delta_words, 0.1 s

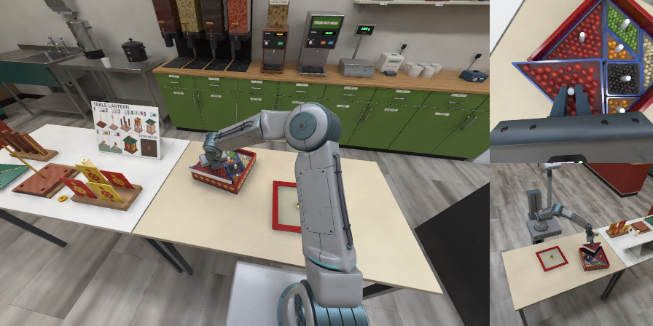R -153 591 565, -20 91 37, 90 1 44, 13. Base. Camera 1566, 0 71 71, 100 0 0

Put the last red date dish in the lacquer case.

R right 17 away 19 cw 2 close 12 B500500500
